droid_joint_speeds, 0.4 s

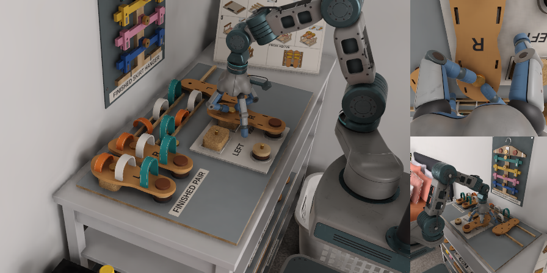R joints 59 -66 18 110 0 52 -43, 508 -98 46, 1 0 -100, 65 76 1, 18, tips 0 -19 124, 99 0 155, 0 19 124, -101 0 154. Torso joints 502. Base. Camera 36 1078 876, 34 -73 -59, -88 -47 6

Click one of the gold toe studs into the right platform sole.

[-0.01, 0.00, -0.05, -0.01, 0.00, 0.05, 0.01, 0.98, 0.000, 0.000, 0.000, 0.000, 0.000, 0.000, 0.000, 0.000, 0.000, 0.003, 0.000, 0.001, -0.001, 0.000, 0.000, 0.000]
